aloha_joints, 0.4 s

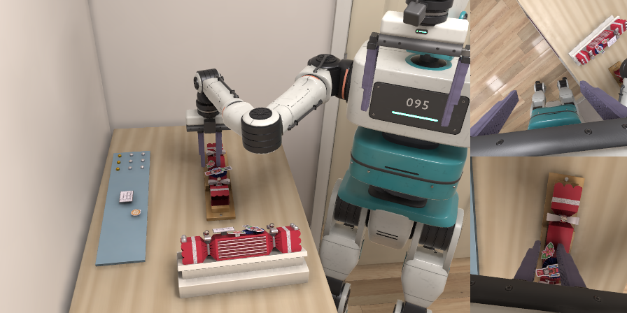R joints 87 6 93 127 -86 -89 16, 165 -526 75, 0 0 -100, -50 87 0, 33. L joints 149 0 -109 60 149 -106 59, 372 -13 459, 0 0 -100, 0 -100 0, 128. Torso joints 380. Base. Camera 1179 25 856, -76 -35 -55, -42 91 0
[2.599, 0.003, -1.906, 1.052, 2.608, -1.854, 1.021, 1.00, 1.525, 0.105, 1.631, 2.221, -1.497, -1.556, 0.288, 0.26, 0.380, 0.000, 0.000, 0.000]

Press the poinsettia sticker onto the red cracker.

[2.599, 0.003, -1.906, 1.052, 2.608, -1.854, 1.021, 1.00, 1.540, 0.092, 1.599, 2.224, -1.527, -1.570, 0.300, 0.00, 0.380, 0.000, 0.000, 0.000]
